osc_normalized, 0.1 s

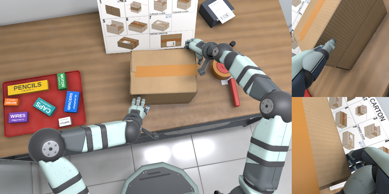R 644 -220 176, 1 0 -100, 88 47 0, 70, tips 12 -2 104, 18 80 105, 4 80 105, -10 81 102. L 418 48 169, -17 7 -98, -94 30 18, 25, tips 46 -87 63, 23 -121 81, 4 -129 86, -14 -120 84. Base. Camera 231 59 1222, 25 -5 -97, -18 -98 1

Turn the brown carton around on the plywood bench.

[-0.069, -0.004, 0.000, 0.001, -0.002, -0.085, -0.74, 0.000, 0.000, 0.000, 0.000, 0.000, 0.000, 0.000, 0.000, 0.000, 0.000, 0.000, 0.000, 0.081, 0.075, -0.001, 0.001, -0.001, -0.087, 0.39, 0.000, 0.000, 0.000, 0.000, 0.000, 0.000, 0.000, 0.000, 0.000, 0.000, 0.000, 0.000, 0.000, 0.000, 0.000]
